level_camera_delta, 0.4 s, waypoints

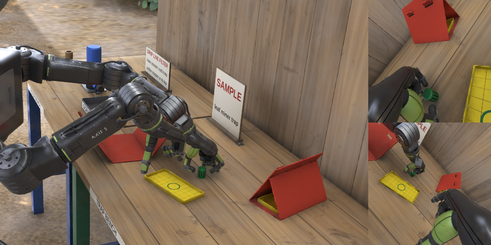R -6 653 1241, 0 100 0, 75 0 66, 70, tips 15 -11 123, 15 104 124, 6 44 74, -10 40 66, -22 39 60. L 113 813 1490, 0 100 0, -100 0 1, 26, tips 16 -18 106, 16 -75 107, 6 -44 74, -10 -40 66, -21 -39 60. Base. Camera 823, 3 40 92, 100 -7 0

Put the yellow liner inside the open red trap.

R500500500500500500499t500500500i500500500m500500499r500500500l500500500 L500500500500500500492t501495500i501507500m500500500r500500500l501500500 B500500500
